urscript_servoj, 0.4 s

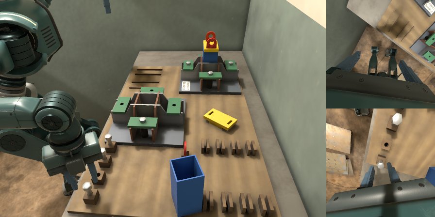R joints 86 129 -92 114 -90 85 72, 153 -580 93, -1 0 -100, 100 4 -1, 36. L joints 118 28 -83 101 -61 104 -108, 375 76 326, 0 0 -100, -11 -99 0, 110. Torso joints 322. Base. Camera 227 -968 549, 27 75 -60, 93 -37 -5
servoj([1.5024, 2.2466, -1.6006, 1.9848, -1.5657, 1.4910, 1.2650]) # right
rq_move(172) # right
servoj([2.0626, 0.4838, -1.4518, 1.7605, -1.0657, 1.8114, -1.8862]) # left
rq_move(0) # left
set_torso([0.322])
set_base([0.000, 0.000, 0.0000])

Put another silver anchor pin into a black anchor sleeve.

servoj([1.4988, 2.2456, -1.6528, 1.9860, -1.5882, 1.4329, 1.2681]) # right
